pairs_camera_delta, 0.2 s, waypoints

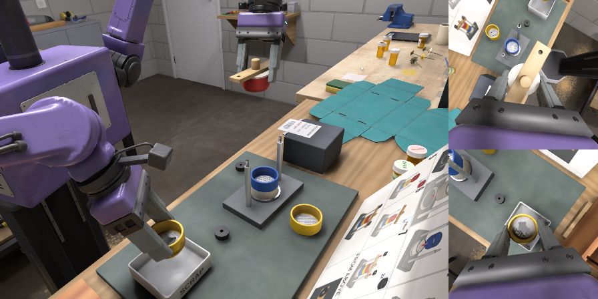R -97 133 469, 45 73 51, 9 53 -84, 57. L 69 -156 638, -10 98 17, -92 -16 36, 57. Base. Camera 457, -6 -84 -54

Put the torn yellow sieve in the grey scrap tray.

R: position x=+2 y=+19 z=+11 grip=-7 | L: position x=+0 y=+0 z=+0 grip=-8
